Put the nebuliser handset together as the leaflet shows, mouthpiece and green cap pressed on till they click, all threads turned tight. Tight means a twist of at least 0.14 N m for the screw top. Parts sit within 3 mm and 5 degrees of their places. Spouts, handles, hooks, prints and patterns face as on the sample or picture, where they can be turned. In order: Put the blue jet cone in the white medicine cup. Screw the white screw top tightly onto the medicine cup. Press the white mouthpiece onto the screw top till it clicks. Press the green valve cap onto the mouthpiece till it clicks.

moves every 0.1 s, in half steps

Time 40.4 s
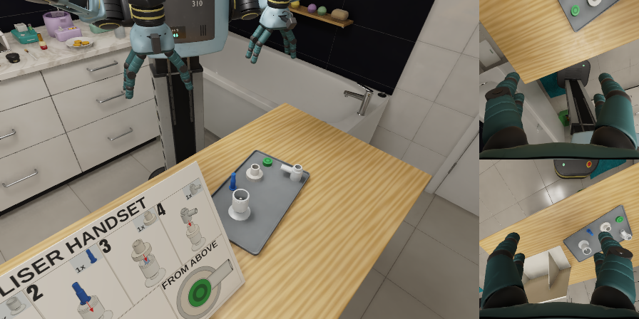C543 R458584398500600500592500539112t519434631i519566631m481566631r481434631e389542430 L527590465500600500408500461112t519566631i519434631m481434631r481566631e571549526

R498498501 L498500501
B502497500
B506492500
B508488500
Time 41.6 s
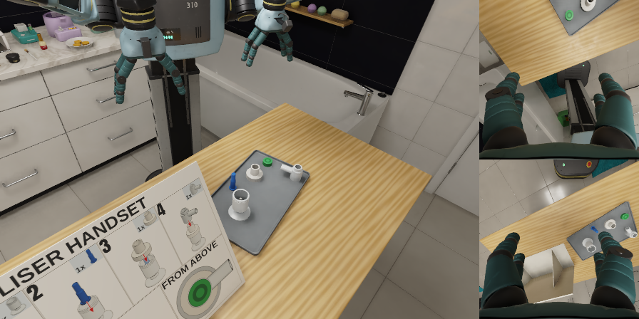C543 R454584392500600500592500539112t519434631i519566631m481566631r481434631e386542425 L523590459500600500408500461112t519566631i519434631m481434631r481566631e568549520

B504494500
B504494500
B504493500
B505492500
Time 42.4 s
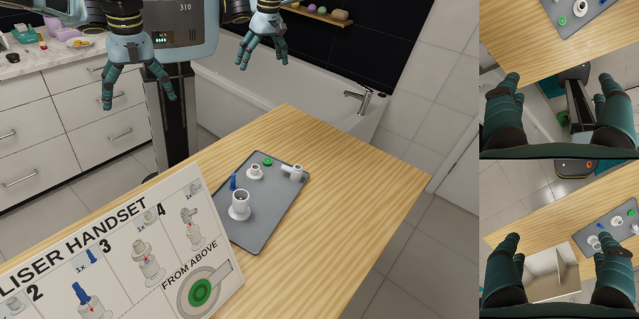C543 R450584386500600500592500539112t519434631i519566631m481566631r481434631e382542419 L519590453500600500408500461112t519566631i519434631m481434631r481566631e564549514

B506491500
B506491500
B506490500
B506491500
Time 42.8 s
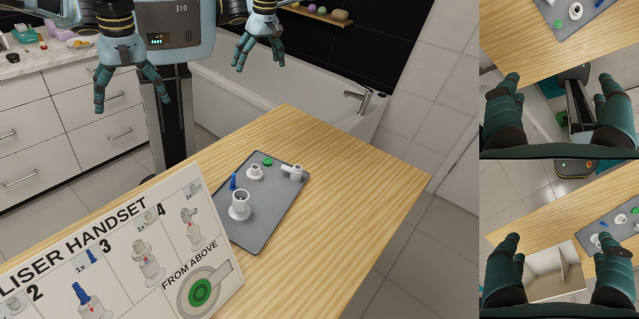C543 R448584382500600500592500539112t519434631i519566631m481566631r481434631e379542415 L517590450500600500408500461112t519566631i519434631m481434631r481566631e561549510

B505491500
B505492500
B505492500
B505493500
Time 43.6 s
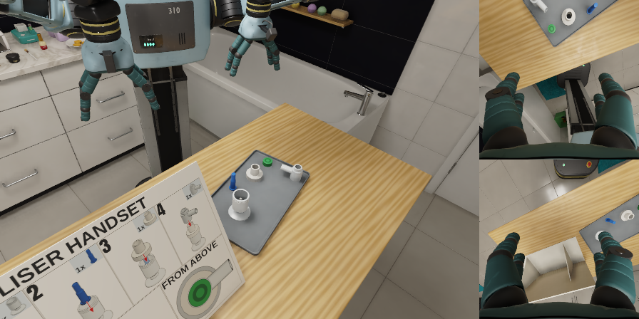C543 R443584376500600500592500539112t519434631i519566631m481566631r481434631e375542409 L512590443500600500408500461112t519566631i519434631m481434631r481566631e557549504

B503496500
B502497500
B502498500
hold
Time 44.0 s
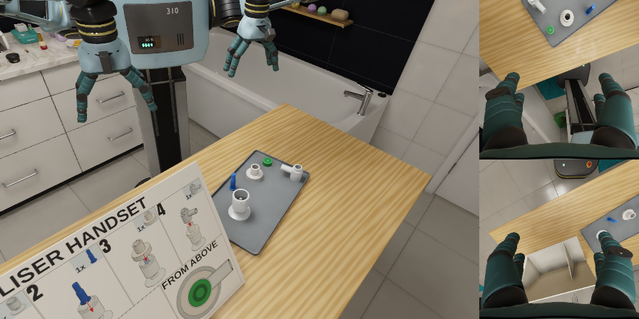C543 R442584375500600500592500539112t519434631i519566631m481566631r481434631e374542407 L512590442500600500408500461112t519566631i519434631m481434631r481566631e556549502

B500499500
hold
hold
B501499500
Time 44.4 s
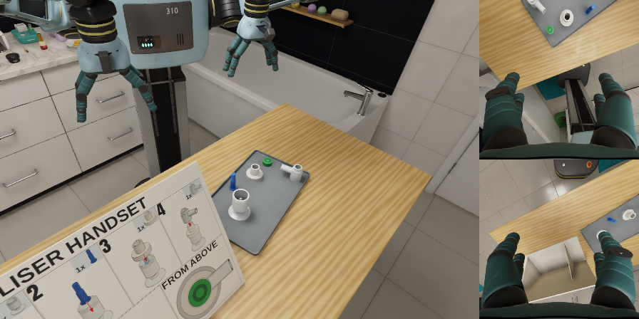C543 R442584375500600500592500539112t519434631i519566631m481566631r481434631e374542407 L511590442500600500408500461112t519566631i519434631m481434631r481566631e556549502

hold
B501499500
B501498500
B502498500
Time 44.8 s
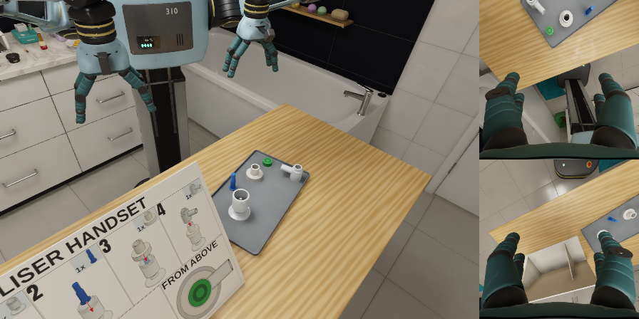C543 R442584374500600500592500539112t519434631i519566631m481566631r481434631e374542406 L511590441500600500408500461112t519566631i519434631m481434631r481566631e556549502

B502498500
B502497500
B502497500
B502497500
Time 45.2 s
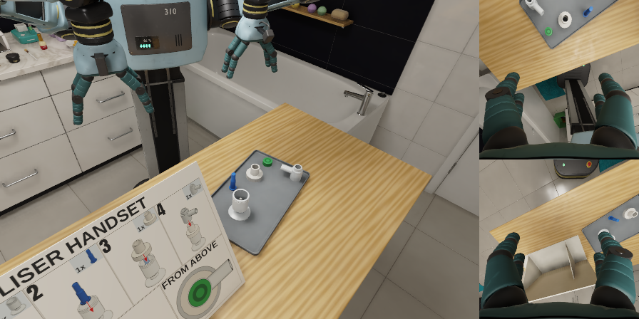C543 R441584373500600500592500539112t519434631i519566631m481566631r481434631e373542405 L510590440500600500408500461112t519566631i519434631m481434631r481566631e555549500

B502497500
B502496500
B502496500
B503496500
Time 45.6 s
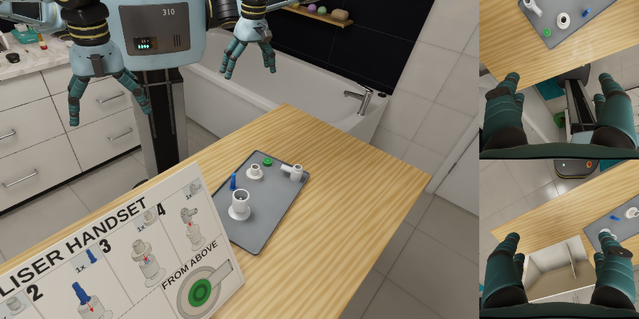C543 R440584371500600500592500539112t519434631i519566631m481566631r481434631e372542404 L509590438500600500408500461112t519566631i519434631m481434631r481566631e554549499

B503496500
B503496500
B503495500
B503495500
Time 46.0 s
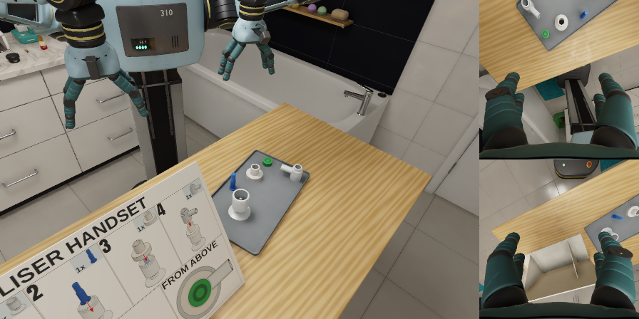C543 R439584369500600500592500539112t519434631i519566631m481566631r481434631e371542402 L508590436500600500408500461112t519566631i519434631m481434631r481566631e553549497

B503495500
B503496500
B503496500
B503495500
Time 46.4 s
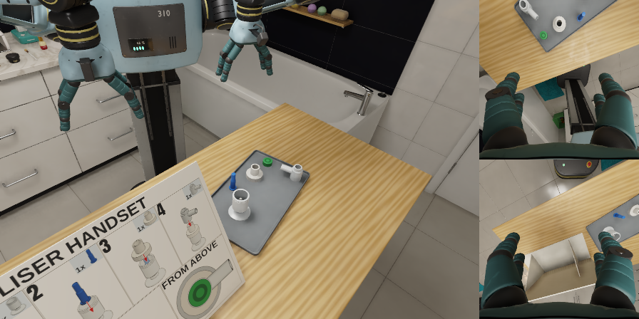C543 R438584367500600500592500539112t519434631i519566631m481566631r481434631e369542400 L507590435500600500408500461112t519566631i519434631m481434631r481566631e551549495

B503495500
B503495500
B503496500
B503496500
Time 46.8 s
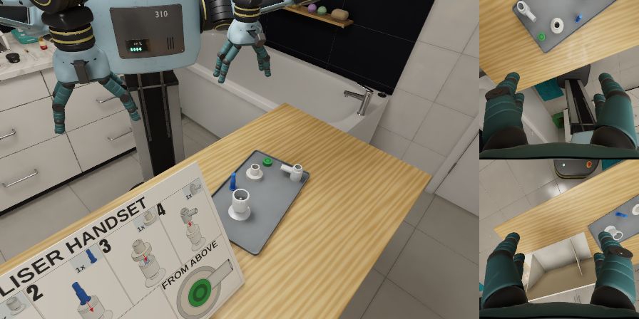C543 R436584365500600500592500539112t519434631i519566631m481566631r481434631e368542398 L505590433500600500408500461112t519566631i519434631m481434631r481566631e550549493

B503496500
B503495500
B502496500
B502496500
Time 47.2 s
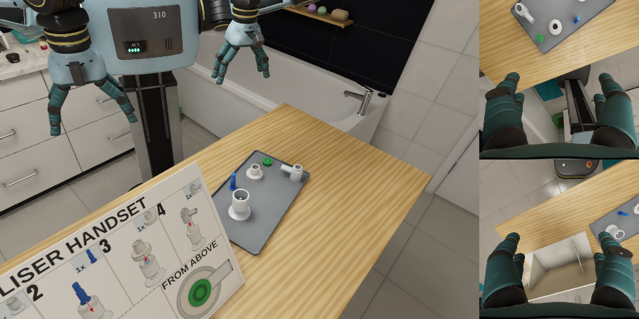C543 R435584364500600500592500539112t519434631i519566631m481566631r481434631e367542396 L504590431500600500408500461112t519566631i519434631m481434631r481566631e549549491

B502496500
B503496500
B502497500
B502498500
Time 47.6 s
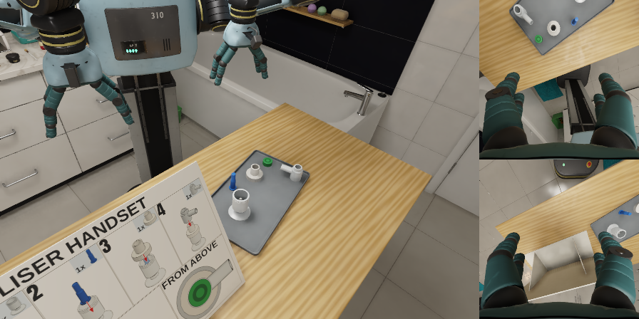C543 R434584362500600500592500539112t519434631i519566631m481566631r481434631e366542395 L503590429500600500408500461112t519566631i519434631m481434631r481566631e548549490

B502498500
B502497500
hold
B501498500
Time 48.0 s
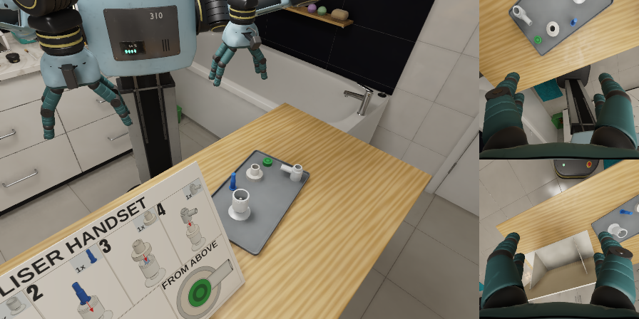C543 R433584361500600500592500539112t519434631i519566631m481566631r481434631e365542394 L503590428500600500408500461112t519566631i519434631m481434631r481566631e547549489

hold
B501499500
hold
hold
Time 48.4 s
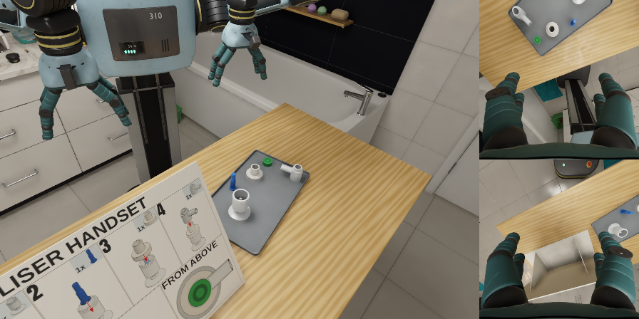C543 R433584361500600500592500539112t519434631i519566631m481566631r481434631e365542393 L502590428500600500408500461112t519566631i519434631m481434631r481566631e547549488

hold
hold
R504504502503502493500t500507500i500493500m500493500r500507500 L498510494500504500500t500493500i500507500m500507500r500493500
R510512505509502485500t500512500i500488500m500488500r500512500 L499524484500510500500t500488500i500512500m500512500r500488500
R522526508517506470500t500511500i500489500m500489500r500511500 L501550468500522500500t500488500i500512500m500512500r500488500
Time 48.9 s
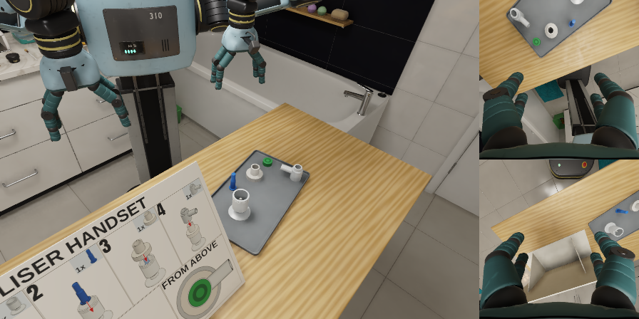C543 R435585361505600503592494538098t519443631i519558632m481558632r481442632e364543393 L503593426500600500407500464099t519557631i519442631m481442631r481558631e547549487

R531538508523510459500t500511499i500489499m500489499r500511499 L503570453500530500500t500489500i500511500m500511500r500489500
R540546510530516450500t500511500i500489500m500489500r500511500 L503586441500538500500t500489500i500511500m500511500r500489500
R544550512535520447500t500511500i500489500m500489500r500511500 L503596434497542499500t500489500i500511500m500511500r500489500
R546552513537526447500t500512500i500488500m500488500r500512500 L503602431497544499500t500489500i500511500m500511500r500489500e489528443
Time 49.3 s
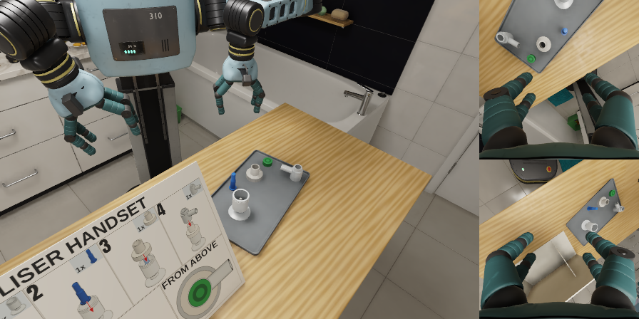C543 R443593363535592519589461525073t519456631i519545631m481545631r481455631e358551391 L503608415500600501401500486073t519544631i519455631m481455631r481545631e546553480

R546554513540528448500t500505500i500489500m500489500r500511500 L503602431497544499500t500489500i500511500m500511500r500489500
R547554515542532451500t500505500i500496500m500496500r500504500 L503602431497544499500t500489500i500511500m500511500r500489500
R547554515542534454500t500503500i500496500m500496500r500504500 L504602433497544499500t500488500i500511500m500511500r500489500
R549556516544538457500t500504500i500496500m500496500r500504500 L503602446497544499500t500488500i500512500m500512500r500488500
